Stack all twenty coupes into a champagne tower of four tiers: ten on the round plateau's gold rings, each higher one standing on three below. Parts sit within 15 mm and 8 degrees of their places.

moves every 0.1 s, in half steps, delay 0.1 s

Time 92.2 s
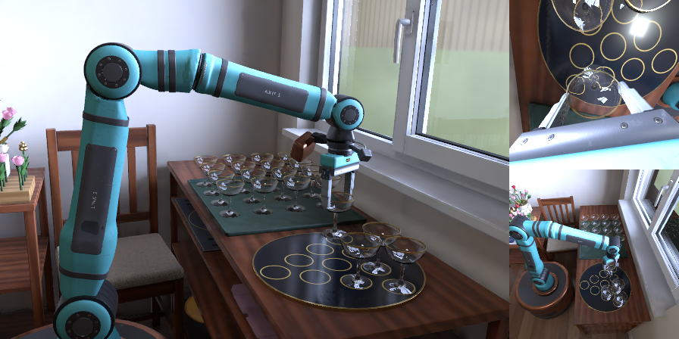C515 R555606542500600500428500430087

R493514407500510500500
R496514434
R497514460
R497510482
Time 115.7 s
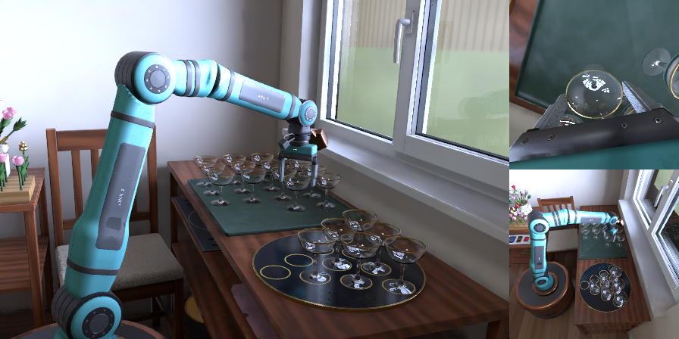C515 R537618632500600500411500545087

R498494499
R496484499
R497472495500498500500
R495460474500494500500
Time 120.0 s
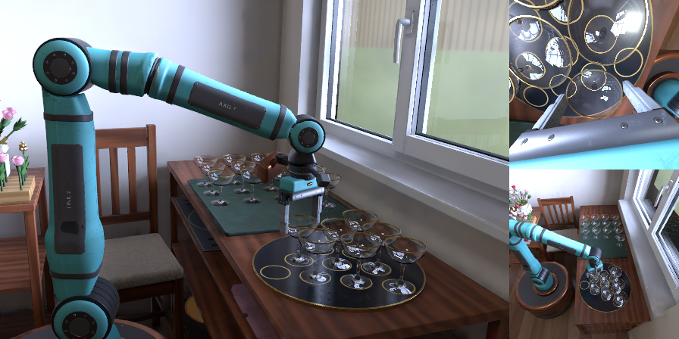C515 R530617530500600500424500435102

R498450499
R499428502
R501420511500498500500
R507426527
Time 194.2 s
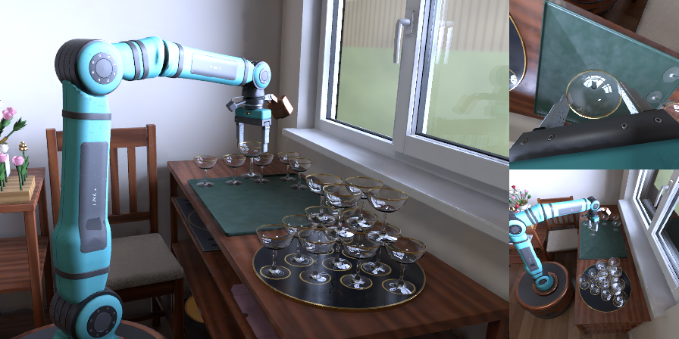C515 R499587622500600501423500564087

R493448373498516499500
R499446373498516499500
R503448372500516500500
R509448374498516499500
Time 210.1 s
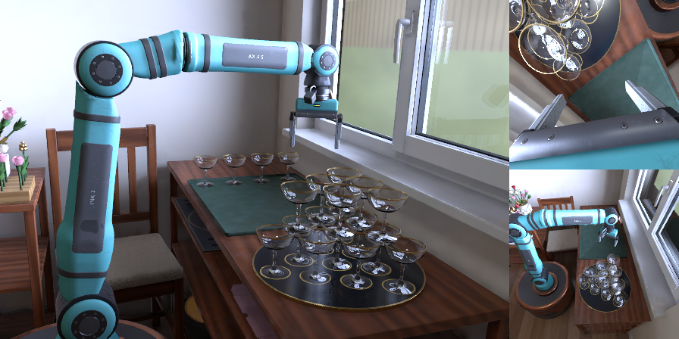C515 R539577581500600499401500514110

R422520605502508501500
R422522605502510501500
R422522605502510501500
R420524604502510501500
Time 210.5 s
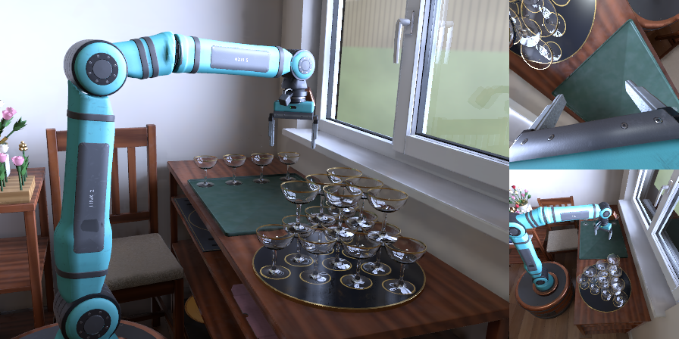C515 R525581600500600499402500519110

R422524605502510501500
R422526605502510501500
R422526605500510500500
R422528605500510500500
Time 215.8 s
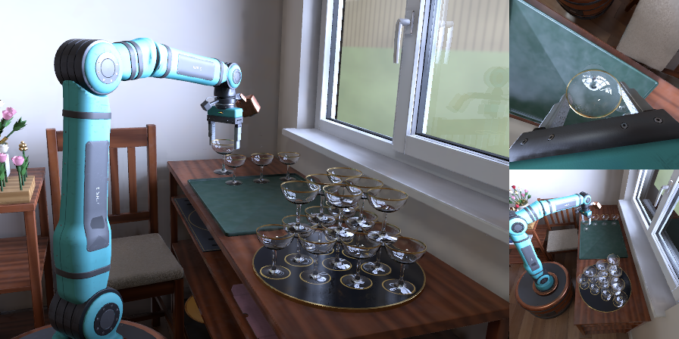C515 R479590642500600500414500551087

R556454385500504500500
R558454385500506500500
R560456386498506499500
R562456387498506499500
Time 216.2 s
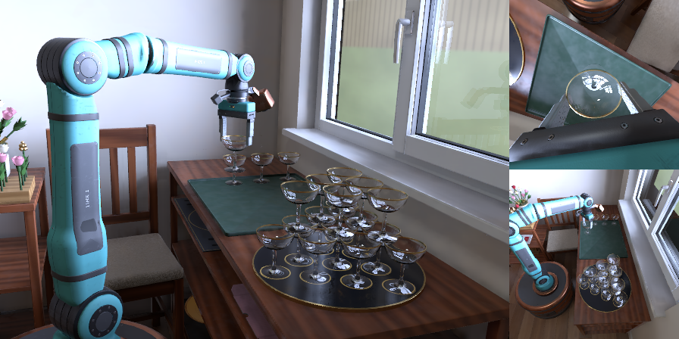C515 R488583624500600501415499553087

R562456387498506499500
R563454387499506498500
R563456389499506498500
R565456390
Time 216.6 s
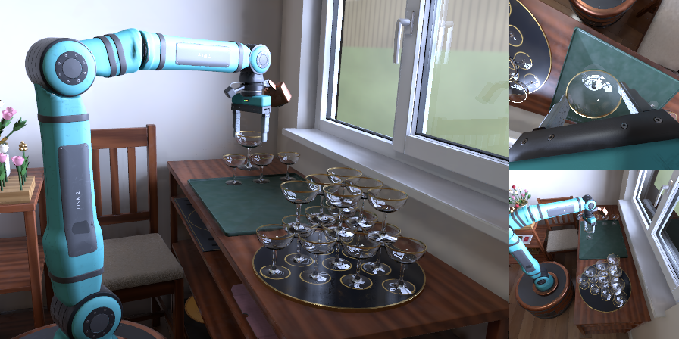C515 R499576604499600500417499556087

R567458390498504499500
R569456391498504499500
R571458391498506499500
R571458391500506500500
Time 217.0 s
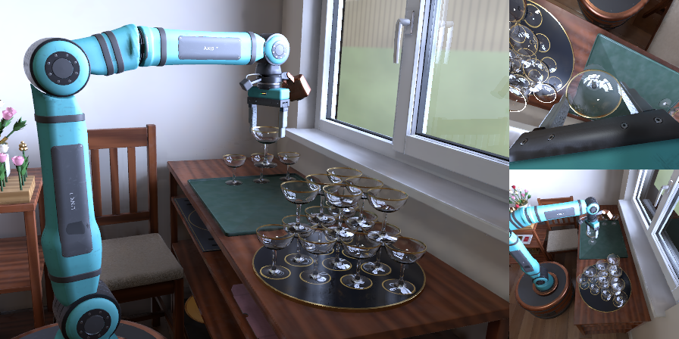C515 R513568582500600500419500559087

R572458392501506498500
R574460392498506499500
R576462393
R576462393498504499500
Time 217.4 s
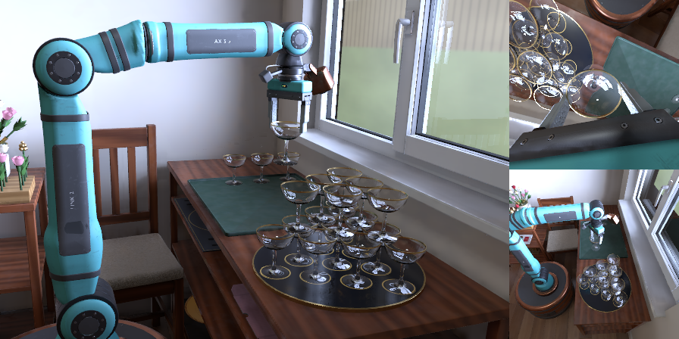C515 R526561563500600501421500562087

R578464393499504498500
R580466394499506498500
R582470394
R584472395500504500500
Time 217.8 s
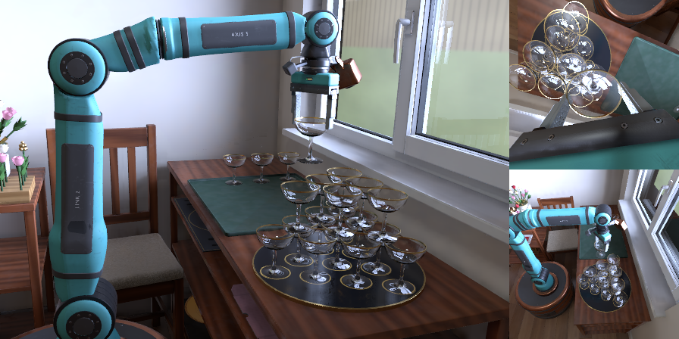C515 R540555544500600500423500564087

R584478395500504500500
R585486398
R579500404498504499500
R569514418
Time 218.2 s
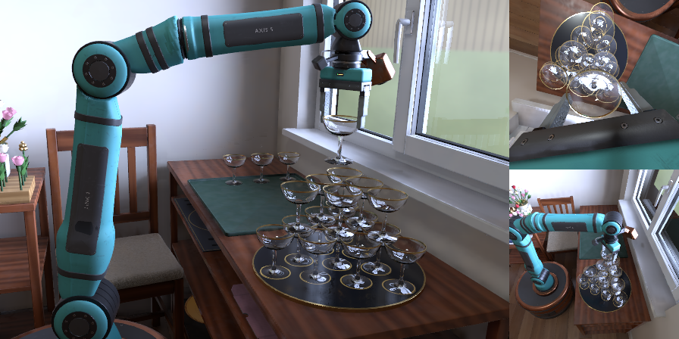C515 R555552526500600501424500566087

R551524440498502499500
R529528465
R511522484
R501512496
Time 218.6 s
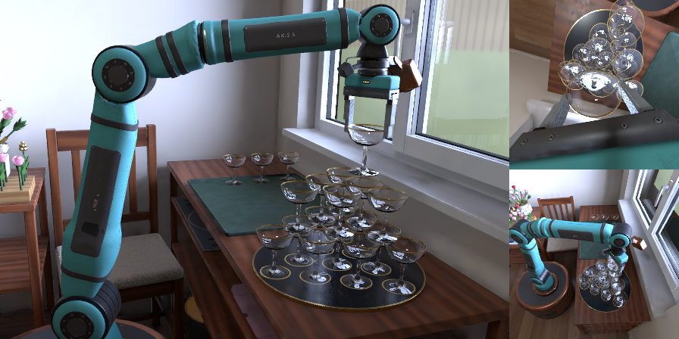C515 R564557516500600500425500566087

hold
hold
hold
hold
R496508499
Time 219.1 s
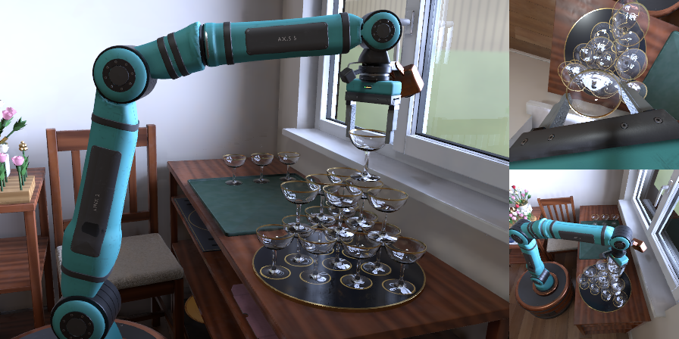C515 R564558516500600500425500566087

R496520499
R496528499
R498524499
R498516499
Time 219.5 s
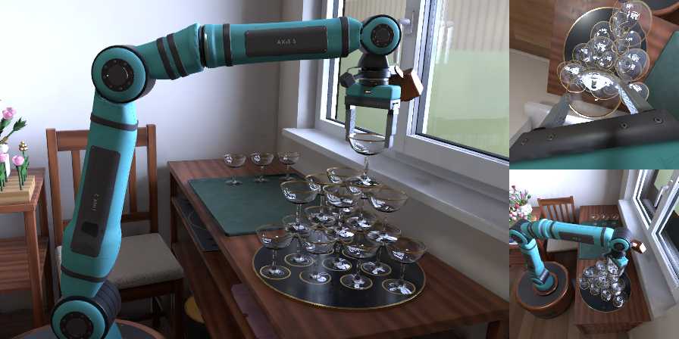C515 R564562516500600500425500566087

R498510499
hold
R496500499500500500515
R499498498
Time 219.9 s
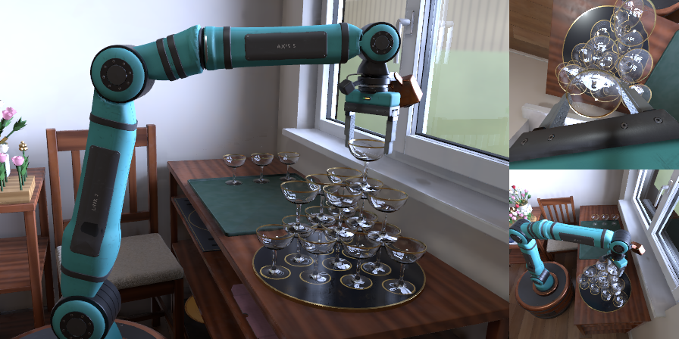C515 R564564516500600500425500566087

hold
hold
R496496499
R496486499
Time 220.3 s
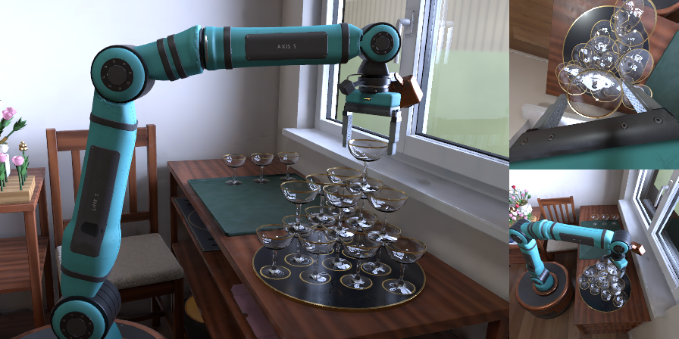C515 R564564516500600500425500566102

R496474499
R498450499
R498432501
R492426512
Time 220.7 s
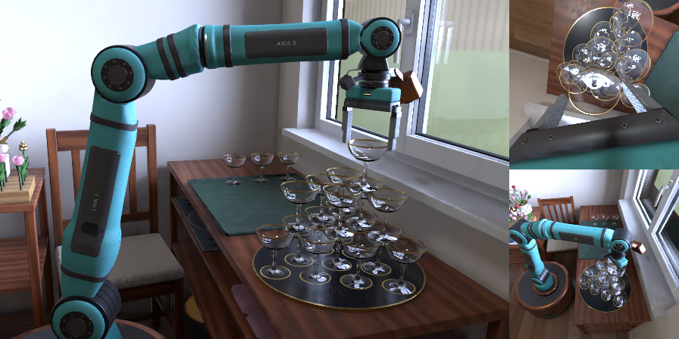C515 R564559516500600500425500566102

R486438527
R474464555
R462486581500502500509
R452504603
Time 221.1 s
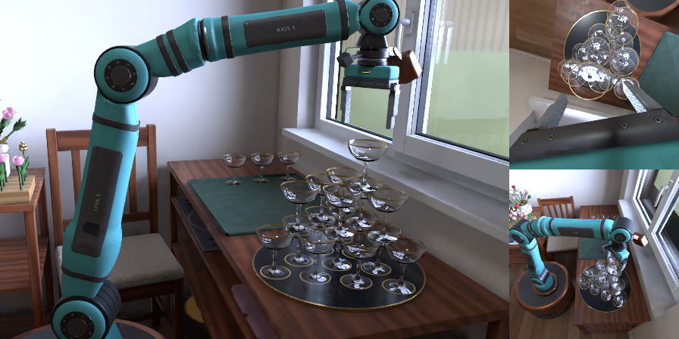C515 R562550520500600500425500566102

R449514614
R448522618
R448526618
R448530616502502501500
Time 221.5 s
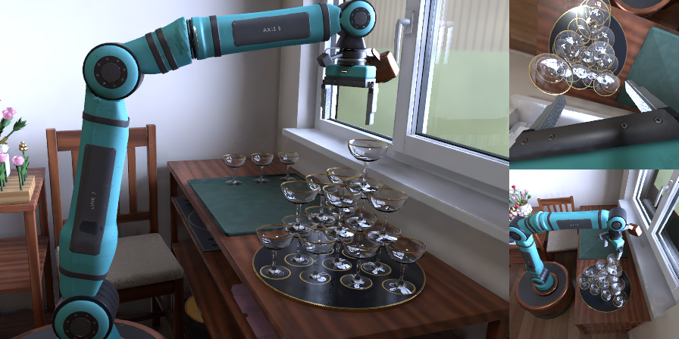C515 R553553542500600499426501567110

R446530616
R447532614
R448532616502502501500
R449532614
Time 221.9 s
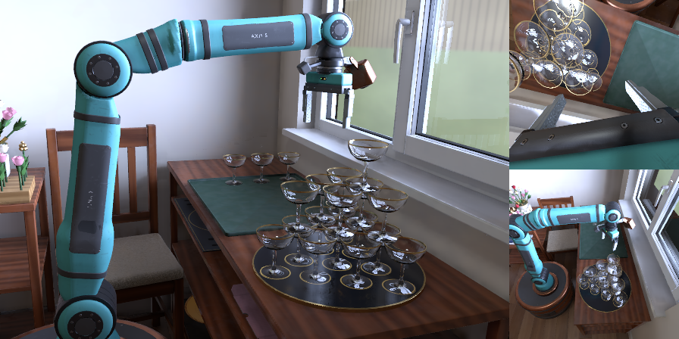C515 R544559563500600499426501568110

R448534616
R449536614
R449536614502502501500
R449536614
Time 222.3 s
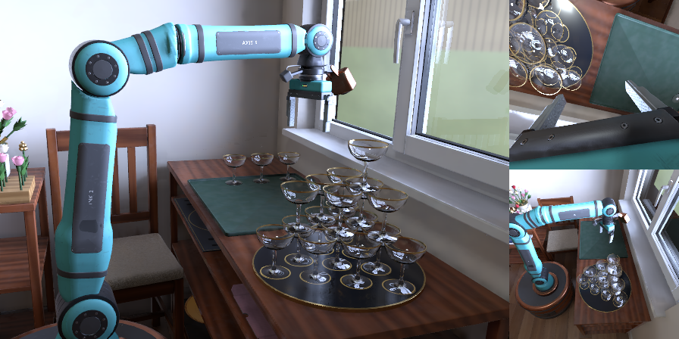C515 R535565584500600499427500568110

R449536614
R449536614501502498500
R449538614
R449538614502502501500
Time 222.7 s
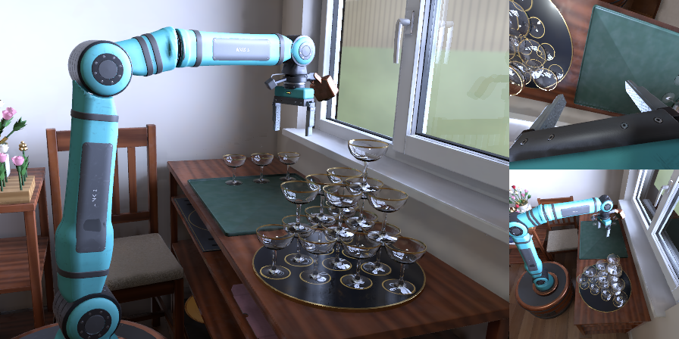C515 R526572605500600499428501569110

R449538614502502501500
R449538614
R449540614502502501500
R449538614502502501500
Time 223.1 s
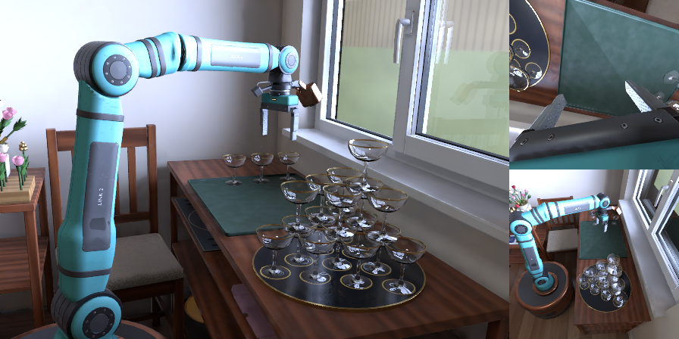C515 R517580625500600499429501570110

R449538612
R449538614502502501500
R449538612
R449540612502502501500
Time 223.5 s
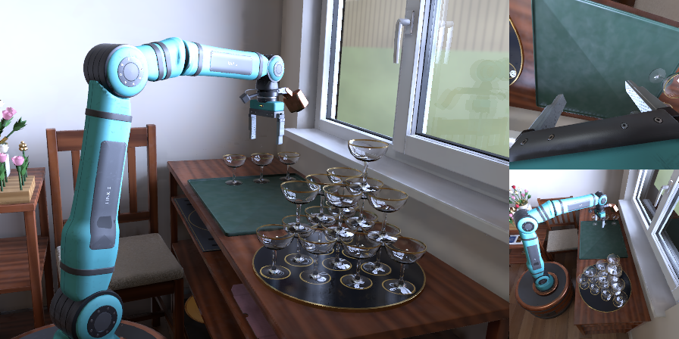C515 R508587646500600500430500571110

R449540612
R449540614500502500500
R449538614
R449540612500502500500
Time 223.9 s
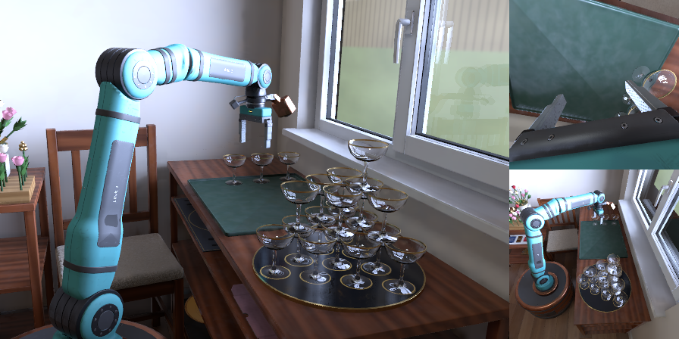C515 R501594664500600500430500572110

R449540612502502501500
R449540612
R449538612
R454536601
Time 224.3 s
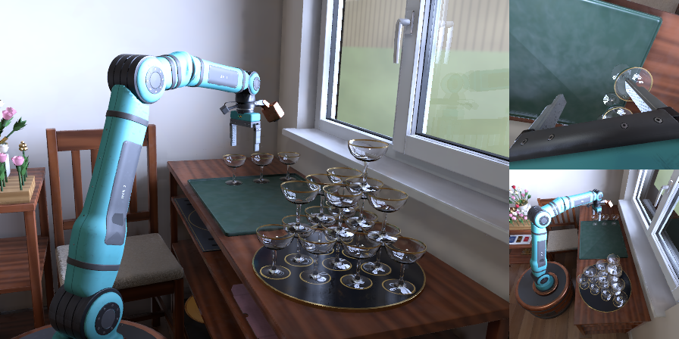C515 R491602687500600499431500572110

R461530587
R470520562
R480512540
R488504520
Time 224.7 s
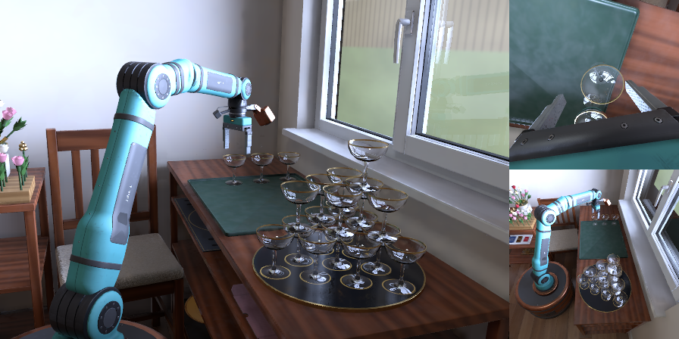C515 R484608702500600500431500572110

hold
hold
hold
R499496498500502500500
R499500498
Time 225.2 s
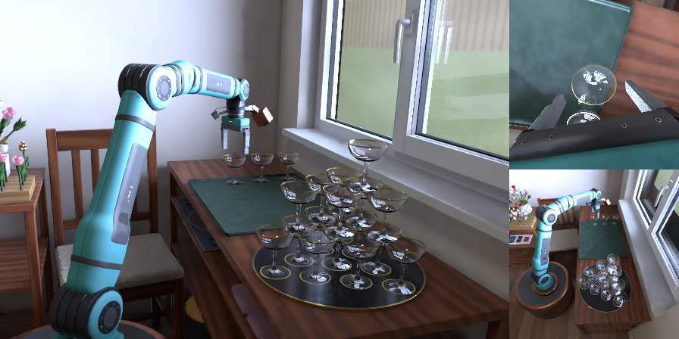C515 R484608704500600500431500572110

R499512498
R498526499
R498538499
R498540499
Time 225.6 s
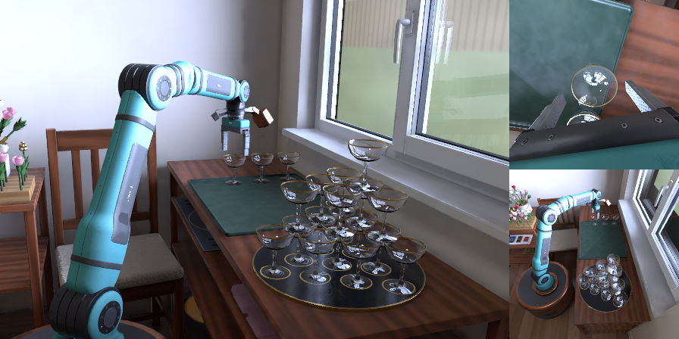C515 R484611703500600500432500573110

R497534497
R499522498
R498510499
R498502499
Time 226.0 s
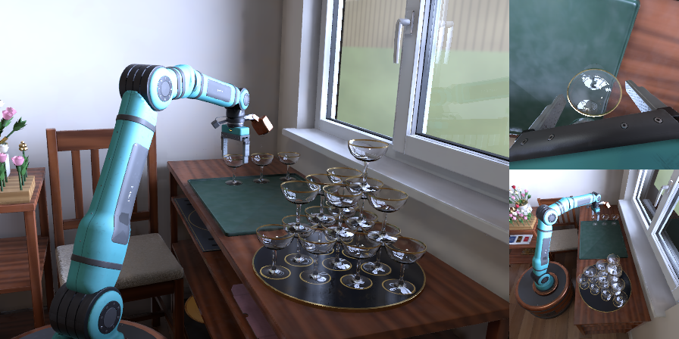C515 R484617703500600500432500573110

hold
R499496498500500500472
hold
hold
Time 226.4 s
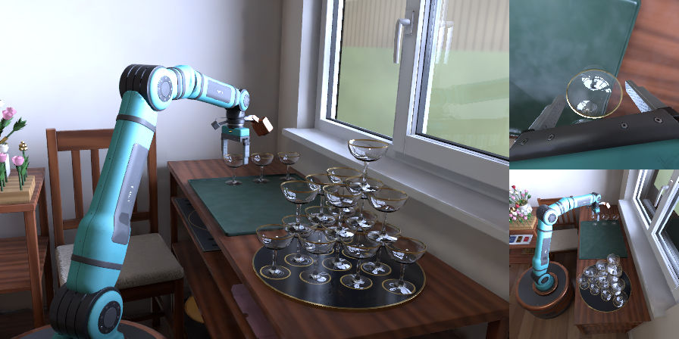C515 R484618703500600500432500573094

R496498499
R496496499
R497486497
R500474494
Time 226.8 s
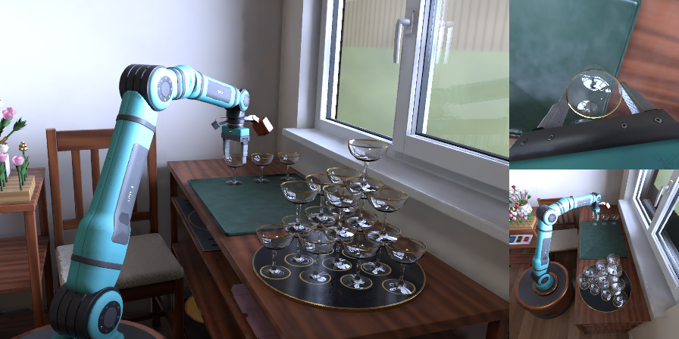C515 R484618703500600500432500573089

R508460471
R516454444
R525446413501502498500
R528444394501504498500
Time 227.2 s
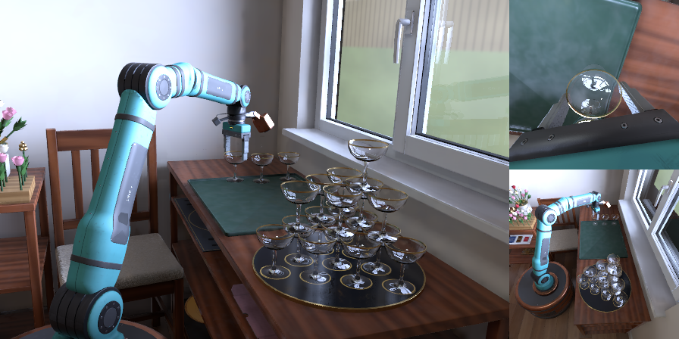C515 R486612697500600500432500573089

R533444383501506498500
R535446377500506500500
R535448377
R535450377498504499500
